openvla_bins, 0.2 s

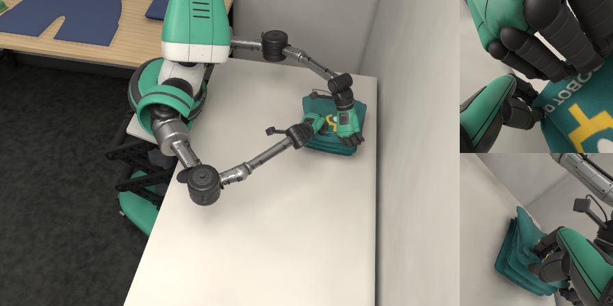R 295 -73 1625, 37 38 85, 29 -91 29, 4, tips 15 38 124, 21 59 125, 5 56 127, -13 54 122, -30 57 111. L 425 -49 1606, 52 44 73, 22 -90 38, 4, tips 16 -40 123, 21 -61 124, 4 -56 127, -13 -55 122, -29 -56 111. Base. Camera 1268, 0 -66 -75

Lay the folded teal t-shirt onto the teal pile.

127 129 125 120 128 128 118 127 111 130 127 139 128 127 137 128 128 137 127 129 136 128 127 129 125 121 127 129 119 127 144 129 128 118 129 128 118 127 128 118 128 129 120 128 128 128 128
